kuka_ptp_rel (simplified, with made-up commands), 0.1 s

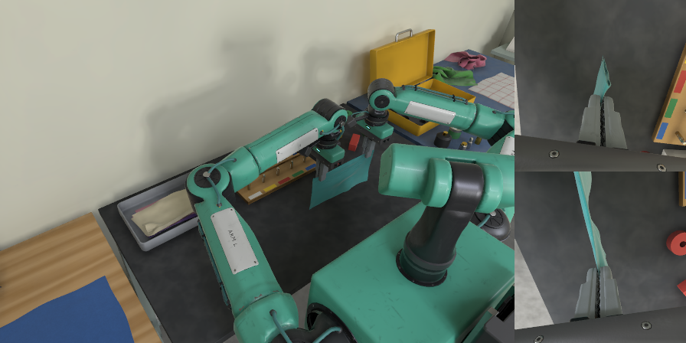R joints 104 75 -90 117 99 -100 -45, 475 -400 1007, 1 0 -100, 100 -3 1, 2. L joints 96 -9 -82 81 -85 97 -1, 479 -206 1008, 0 -1 -100, 100 -3 0, 2. Torso joints 560. Base. Camera -89 434 1748, 61 -44 -65, -59 -81 0

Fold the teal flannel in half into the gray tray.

R: PTP_REL {A1 0.11, A2 -1.79, A3 0.60, A4 0.10, A5 0.69, A6 -0.28, A7 2.00}
R: GRIP(0.0)
L: PTP_REL {A1 0.27, A2 1.82, A3 0.45, A4 1.70, A5 0.49, A6 0.49, A7 -0.02}
L: GRIP(0.4)
